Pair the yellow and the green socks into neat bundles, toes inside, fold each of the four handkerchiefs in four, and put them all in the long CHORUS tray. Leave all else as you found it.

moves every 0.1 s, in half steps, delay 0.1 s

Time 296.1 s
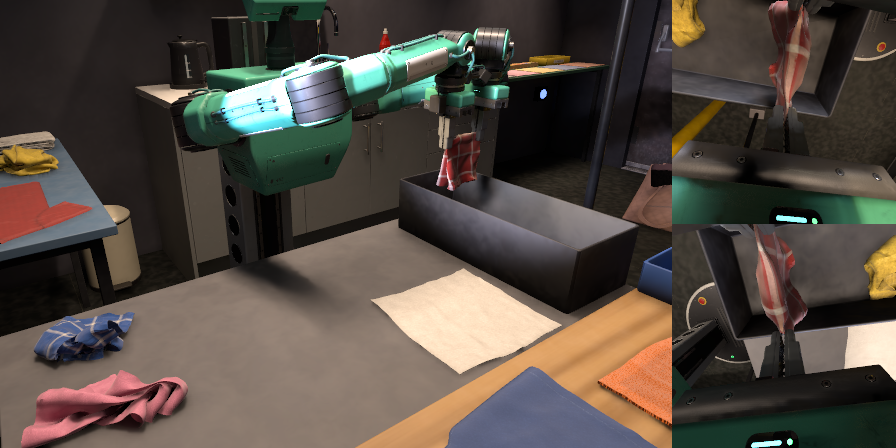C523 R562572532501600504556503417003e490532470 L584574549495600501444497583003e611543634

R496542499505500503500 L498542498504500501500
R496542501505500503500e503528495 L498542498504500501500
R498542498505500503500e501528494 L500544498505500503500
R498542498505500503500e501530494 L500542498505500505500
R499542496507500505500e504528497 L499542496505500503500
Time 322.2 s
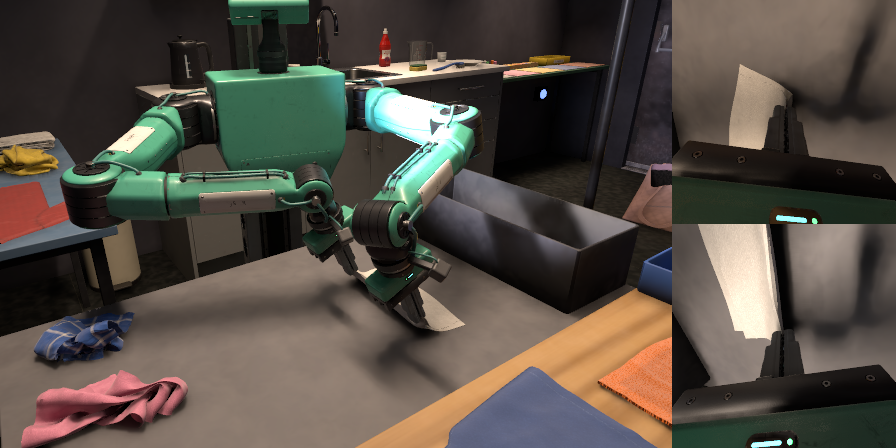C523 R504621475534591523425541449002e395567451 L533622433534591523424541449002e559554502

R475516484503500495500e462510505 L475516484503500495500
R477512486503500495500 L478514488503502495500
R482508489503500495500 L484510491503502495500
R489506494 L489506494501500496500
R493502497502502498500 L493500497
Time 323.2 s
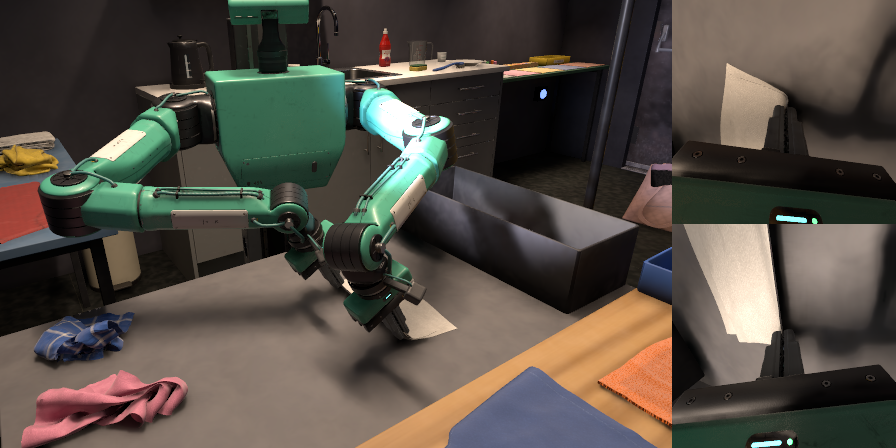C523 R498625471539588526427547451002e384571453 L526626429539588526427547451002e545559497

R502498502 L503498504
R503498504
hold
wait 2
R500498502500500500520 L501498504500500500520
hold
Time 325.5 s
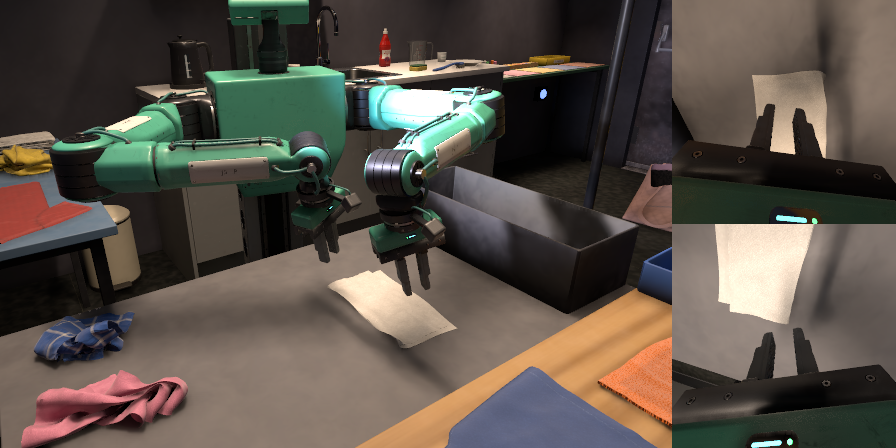C523 R494606467512598516446520419022e394554451 L533607435520598505404521480022e572547509

R502496498491468504500 L525496524498532511500
R503498495492468501500 L523498526499532508500
R505498495492468499500 L521498529501532508500
R505498493492468499500 L524498530501532508500
R505498491492468499500 L524498532501532508500
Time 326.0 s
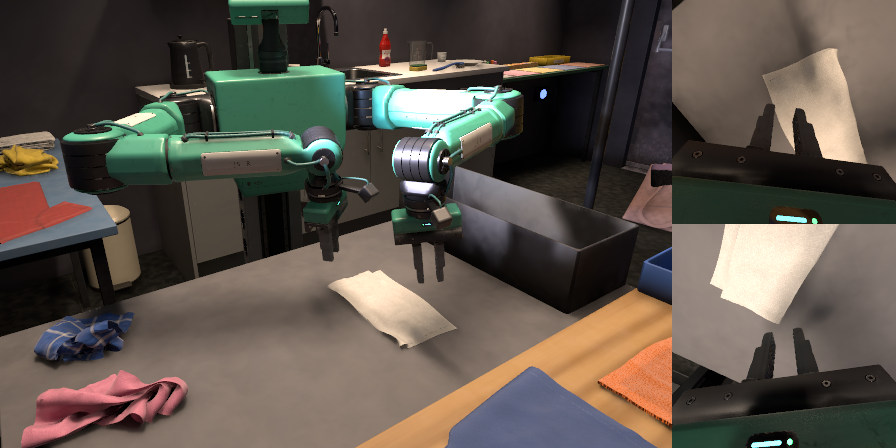C523 R495605465506599511473512404022e400551450 L541607442511599499401511511022e586549520

R506500491492468499500 L524498532499532506500
R506500491491468497500 L522498533499532506500e533500535
R508498490492468499500 L520498533501532508500
R508498488492468499500 L516496532501532508500
R508498486492468499500e510494500 L511498528501532508500
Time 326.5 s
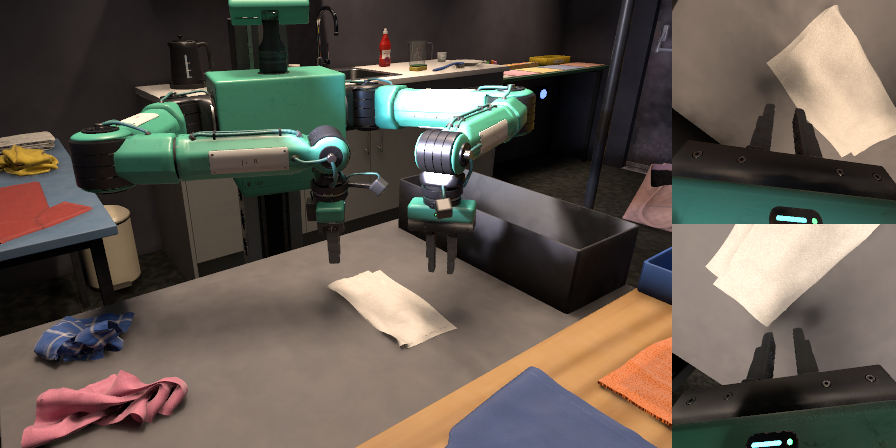C523 R497605463504600505499505400022e402551450 L546607450505600498407505536022e594549528

R506500487494468499500e508492501 L505498526499532508500
R508498488494468499500e510498500 L498498525499532506500
R514502485496468499500e518506501 L490502526501532504500
R520508478495468497500 L481508530501532504500
R528520475497468496500 L470520536500534502500
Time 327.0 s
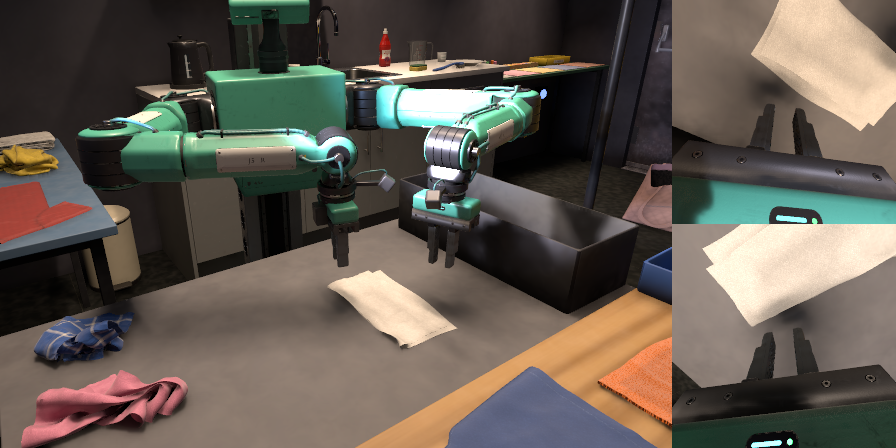C523 R500606458503600501528501404022e405550451 L546607456498600497421500562022e599551534

R534528474500468498500 L464526539498534500500
R537532477502470498500 L462532537498530500500
R535532480500474498500 L461532533498526502500
R528528485500480498500 L464526525500520502500
R518518489500486498500 L473518517500514500500
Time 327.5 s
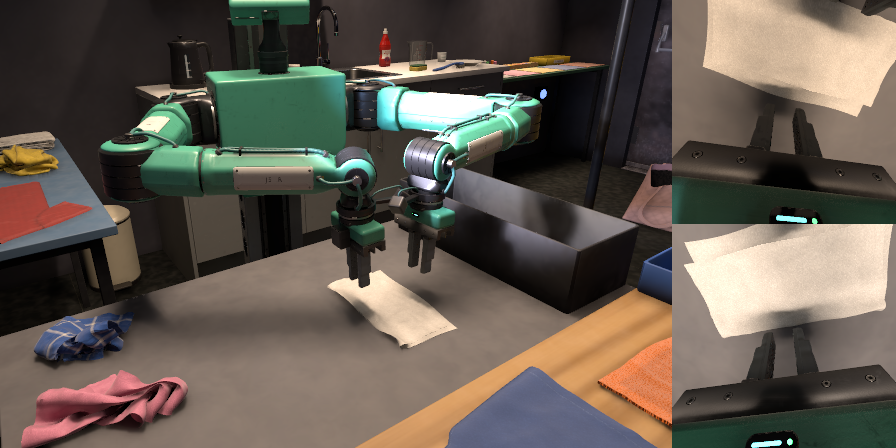C523 R509614452504600503553500415022e414556451 L536615466496600497442500581022e601556536

R509510494 L483510509
hold
R498498502498500500500 L498498502
hold
R496498501500500500538 L498500500500500500540e499496496
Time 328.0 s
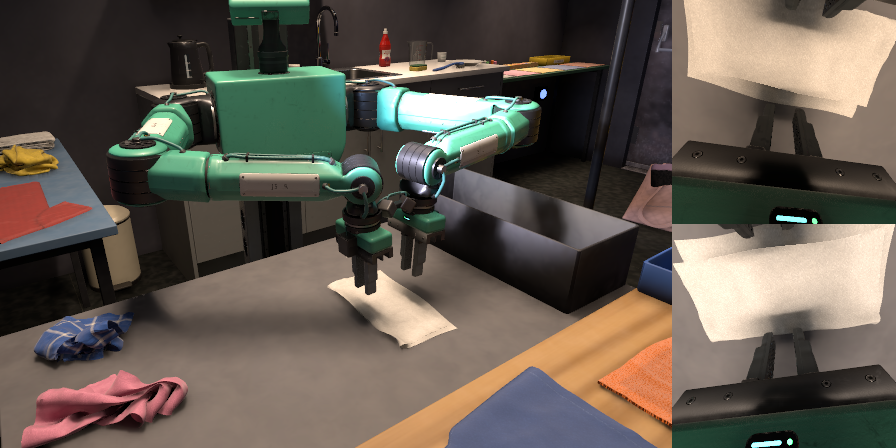C523 R511615451504600502556500417022e416557451 L535617467496600497444500583022e601557536

R491500495 L491510495500500500540
R486504492 L482520491500500500540
R480506489502500498500 L477532486502500498540
R478506488 L477534484502500498523
R479504487 L477530486
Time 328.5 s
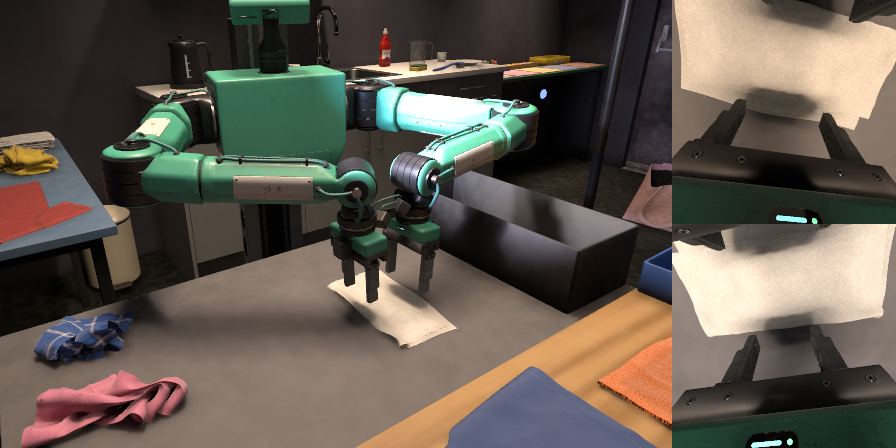C523 R508617449505600503556500417060e413558451 L531622464496600498444500583090e598558533

R486504492 L484522491
R491502497
L498502500
hold
hold
hold
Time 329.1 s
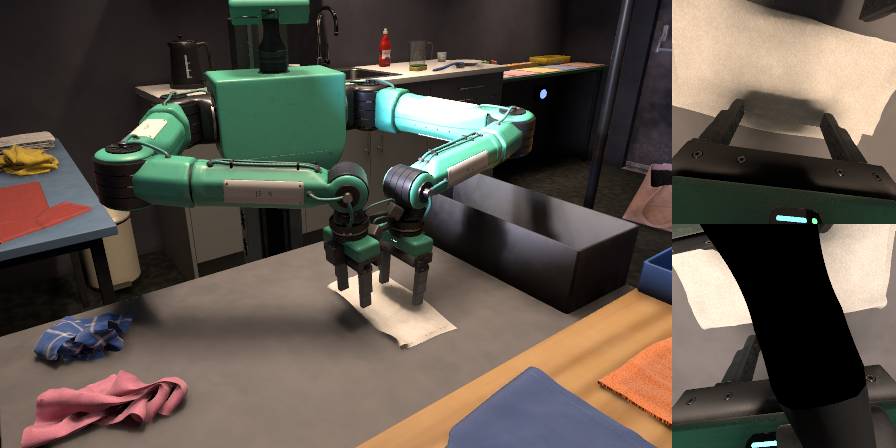C523 R505618447505600503556500417060e410559451 L529626463496600498444500583090e596561529

hold
R498498500 L496498501
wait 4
L498504502
L498510500
L498512500
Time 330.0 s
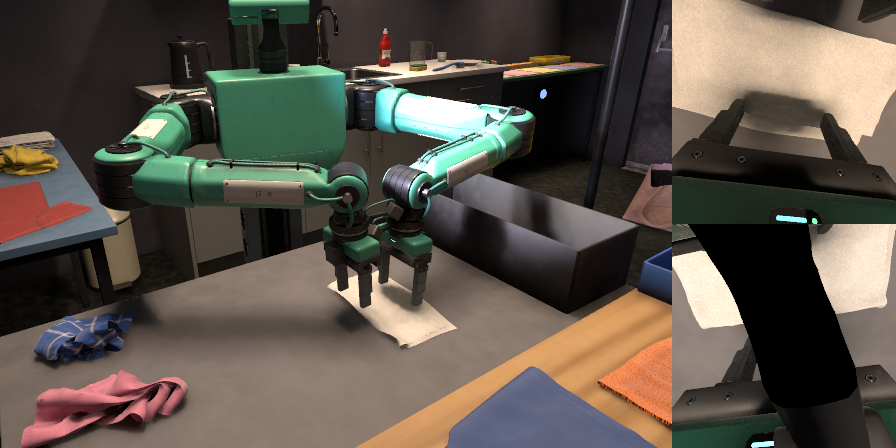C523 R505618447505600503556500417060e410559451 L528627462497600498444500583090e595561529

L498510500
L498506502
hold
L500500500
L500500500
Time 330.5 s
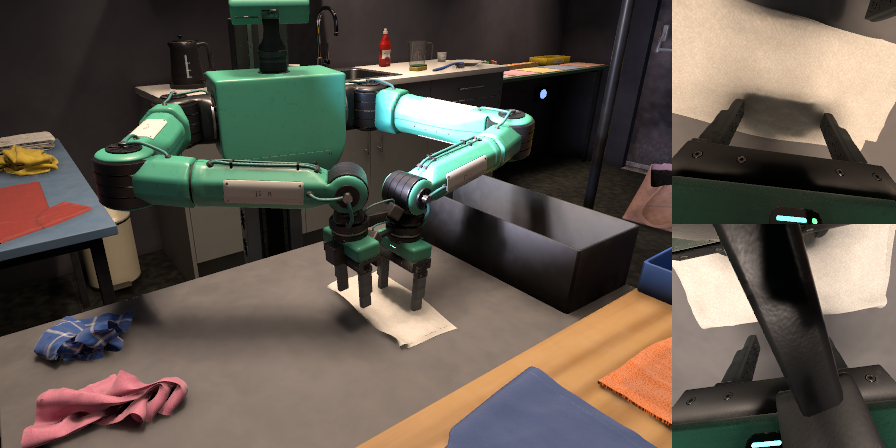C523 R505618447505600503556500417060e410559451 L528629463496600498444499583090e595562529

hold
hold
L500500502
L504500501500502498500
L509500503500504498500
L511500502500504500500
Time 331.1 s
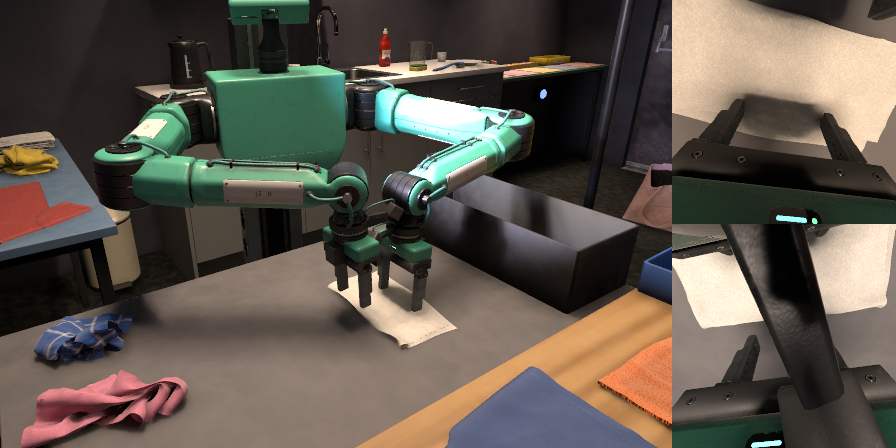C523 R505618447505600503556500417060e410559451 L529629462497600498445500584090e595562529

L511500502500504500500
L509500503500504500500
L509500503500504500500
L511500502500504500500
L509500503500504500500
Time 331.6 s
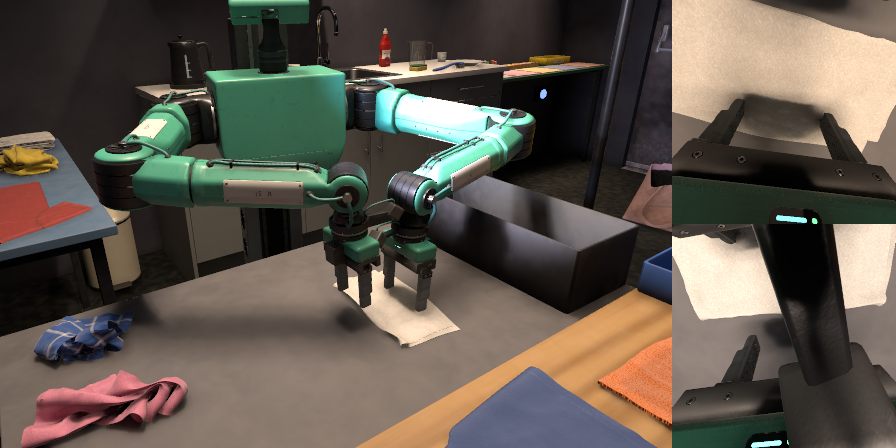C523 R505618447505600503556500417060e410559451 L531629463497600498448500585090e596563531

hold
hold
hold
R503502504500502498500 L500492502
R507506505502504498500 L500484502498500500500
R516514507502506500500 L503480504498502502500
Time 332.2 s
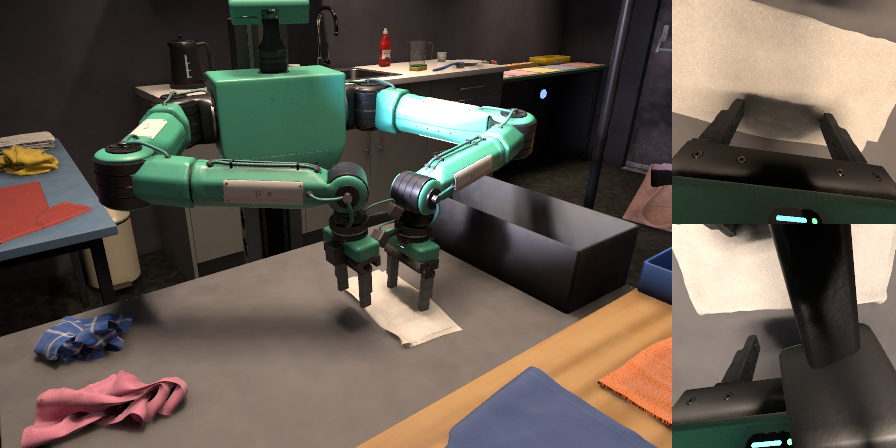C523 R506618447506600503556500417060e410559451 L532629463497600498449500586090e597562531

R524518510500510500500e527504503 L505482505498502502500
R526518512498510500500 L512490508498502502500
R522512510498508502500 L516496507498502502500
R516510509 L514498508498502502500
R511506506498504500500 L511498504
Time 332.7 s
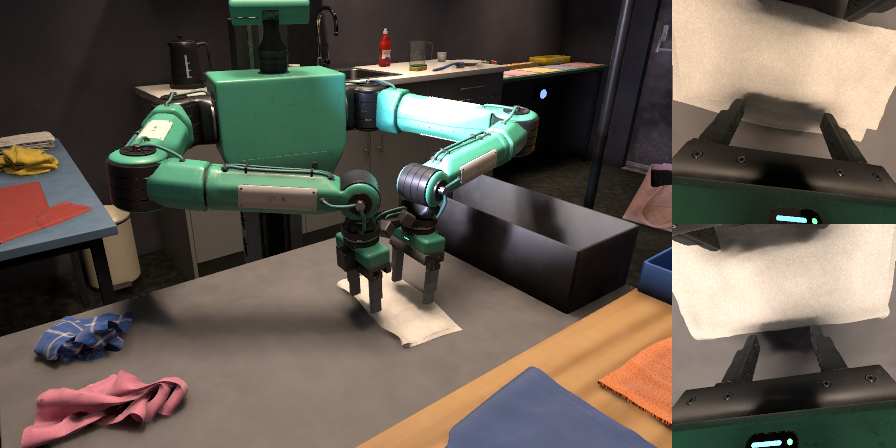C523 R511622449505600503550500413060e416560451 L535626464495600497451500587090e599562535

R505502503
hold
R498498500
L498498502
L498498502500500500470
hold
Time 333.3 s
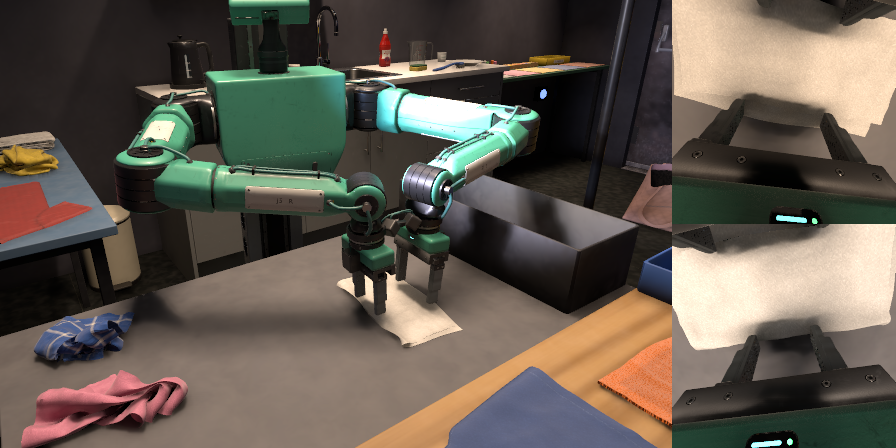C523 R513623450505600502548500412060e417561452 L537626464494600497451500587090e601562536

hold
hold
hold
hold
R498504500 L498502500
R498514500502500502500 L496510499500502500500
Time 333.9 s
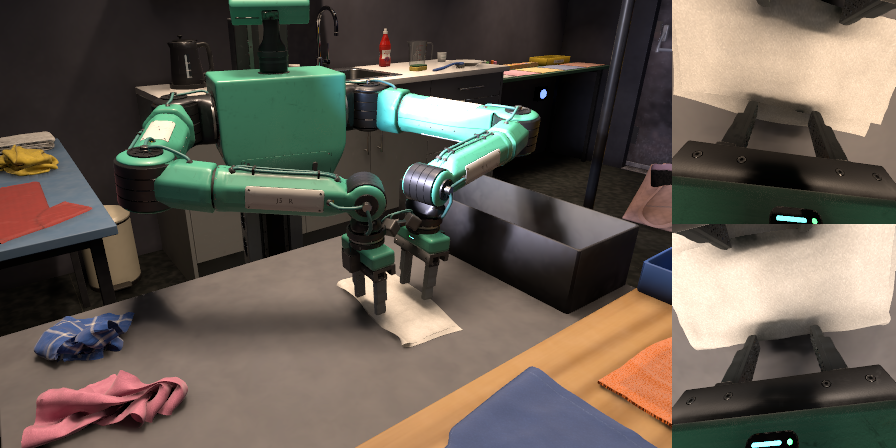C523 R513623450505600502548500412060e417561452 L537626464494600497451500587060e601562536

R498520502 L496518499
R500522502 L496520499
R500520502 L496518501
R498516502 L498514500
R498516502 L498514500
